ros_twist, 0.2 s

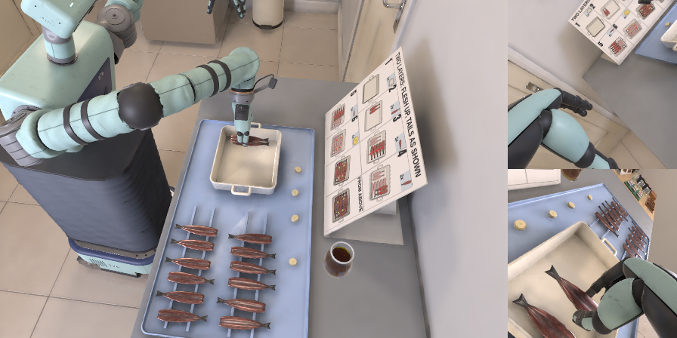R 567 -17 67, -1 14 -99, 8 -99 -14, 12, tips 13 21 104, 13 55 106, 6 36 59. L 434 323 225, 0 0 -100, -100 0 0, 81, tips 13 10 103, 18 -89 104, 3 -90 105. Base. Camera 725 -654 827, -12 58 -81, 98 20 0

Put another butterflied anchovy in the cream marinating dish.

right_twist: {linear: {x: 0.000, y: 0.005, z: -0.032}, angular: {x: 0.00, y: 0.00, z: 0.00}}
right_gripper: {position: 0.000}
right_thumb: {thumb_x: 0.000, thumb_y: 0.000, thumb_z: 0.000}
right_index: {index_x: 0.000, index_y: 0.000, index_z: 0.000}
right_middle: {middle_x: 0.000, middle_y: 0.000, middle_z: 0.000}
left_twist: {linear: {x: 0.000, y: 0.000, z: 0.000}, angular: {x: 0.00, y: 0.00, z: 0.00}}
left_gripper: {position: 0.081}
left_thumb: {thumb_x: 0.000, thumb_y: 0.000, thumb_z: 0.000}
left_index: {index_x: 0.000, index_y: 0.000, index_z: 0.000}
left_middle: {middle_x: 0.000, middle_y: 0.000, middle_z: 0.000}
cmd_vel: {linear: {x: 0.000, y: 0.000}, angular: {z: 0.00}}
